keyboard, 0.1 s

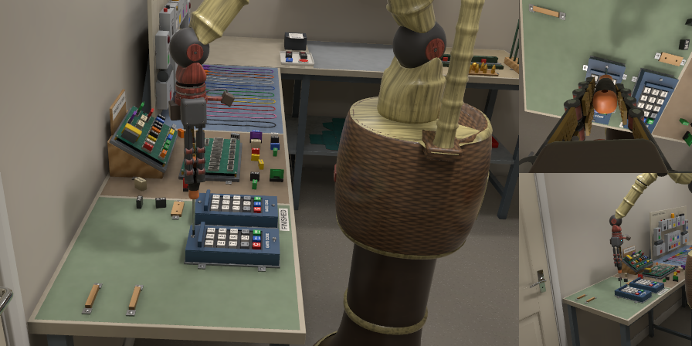R -122 578 1164, 2 100 -1, -27 2 96, 31. Base. Camera 797, 2 44 90, 100 -5 0

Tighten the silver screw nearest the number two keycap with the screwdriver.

> a1 q12 x9
